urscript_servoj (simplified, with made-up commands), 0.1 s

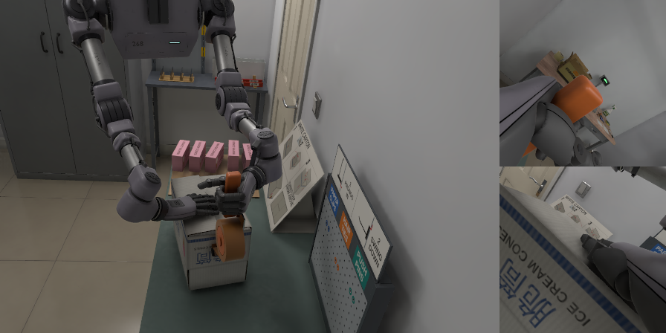R joints 39 -8 45 52 -92 -99, 531 -12 1012, -6 37 -93, -20 91 37, 31, tips 57 103 74, 30 144 96, 5 154 101, -20 144 98, -44 121 87. L joints 44 -5 53 78 -55 14, 708 -24 1244, -9 -100 0, -99 9 8, 6, tips 15 -10 124, 20 -32 77, 5 -30 77, -10 -25 73, -24 -27 77. Torso joints 694. Base. Camera 1408 -264 1803, -76 37 -53, 39 92 8
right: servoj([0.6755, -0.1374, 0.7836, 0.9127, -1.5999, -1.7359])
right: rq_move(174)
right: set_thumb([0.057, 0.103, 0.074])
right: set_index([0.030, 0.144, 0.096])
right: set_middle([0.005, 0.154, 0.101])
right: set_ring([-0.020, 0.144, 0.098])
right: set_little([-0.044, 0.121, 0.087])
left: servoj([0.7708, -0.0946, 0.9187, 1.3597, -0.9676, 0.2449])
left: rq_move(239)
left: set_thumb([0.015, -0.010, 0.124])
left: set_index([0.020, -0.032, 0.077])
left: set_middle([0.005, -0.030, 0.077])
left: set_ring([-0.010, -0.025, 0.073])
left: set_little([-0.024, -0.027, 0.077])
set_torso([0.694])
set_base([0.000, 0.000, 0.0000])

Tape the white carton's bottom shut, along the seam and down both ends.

right: servoj([0.6580, -0.1488, 0.8011, 0.8487, -1.5885, -1.7108])
right: rq_move(215)
right: set_thumb([0.056, 0.104, 0.075])
right: set_index([0.029, 0.135, 0.105])
right: set_middle([0.005, 0.144, 0.112])
right: set_ring([-0.019, 0.138, 0.104])
right: set_little([-0.044, 0.122, 0.085])
left: servoj([0.7093, -0.1137, 1.0460, 1.2348, -0.9885, 0.4205])
left: rq_move(238)
left: set_index([0.020, -0.033, 0.074])
left: set_middle([0.005, -0.030, 0.070])
left: set_ring([-0.010, -0.026, 0.068])
left: set_little([-0.024, -0.026, 0.074])
